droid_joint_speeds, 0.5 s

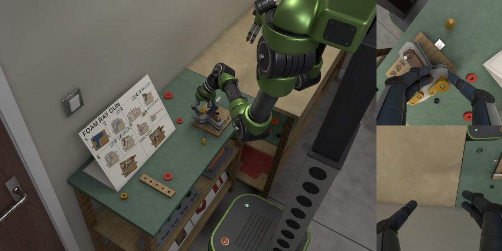R joints 27 -4 128 -32 -86 -127, 421 -459 298, 23 -11 -97, -7 99 -13, 86, tips 0 -52 145, 12 52 147, -12 51 146. L joints -45 7 83 -39 -87 -94, 437 -40 92, -1 -2 -100, 76 64 -2, 34, tips 0 26 145, 12 -25 146, -12 -25 146. Torso joints 828. Base. Camera -116 1025 1281, 35 -59 -73, -84 -54 3

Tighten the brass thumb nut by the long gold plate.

[0.00, 0.00, 0.01, 0.00, 0.00, 0.00, 0.31, 0.000, 0.000, 0.000, 0.000, 0.000, 0.000, 0.000, 0.000, 0.000, 0.01, 0.05, -0.06, 0.00, 0.02, 0.00, 0.73, 0.000, 0.000, 0.000, 0.000, 0.000, 0.000, 0.000, 0.000, 0.000, 0.000, 0.000, 0.000, 0.000]
